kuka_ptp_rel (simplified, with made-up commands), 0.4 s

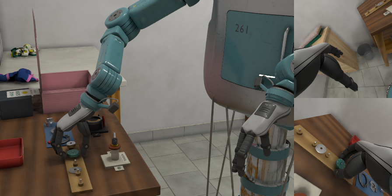R joints 49 50 -78 94 19 -62 88, 497 -311 826, 0 0 -100, 92 -40 0, 39, tips 16 20 124, 24 74 125, 6 74 126. L joints -4 25 -47 141 -19 -92 49, 280 119 899, 0 0 -100, -100 0 0, 96, tips 15 12 123, 21 -106 124, 4 -106 125. Torso joints 382. Camera 952 517 1306, -62 -71 -33, -75 66 0

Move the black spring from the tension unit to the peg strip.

R: PTP_REL {A1 0.71, A2 1.00, A3 0.58, A4 2.09, A5 1.06, A6 -1.50, A7 -0.67}
R: GRIP(41.1)
R: SET_thumb({thumb_x -0.2, thumb_y 2.2, thumb_z 0.0})
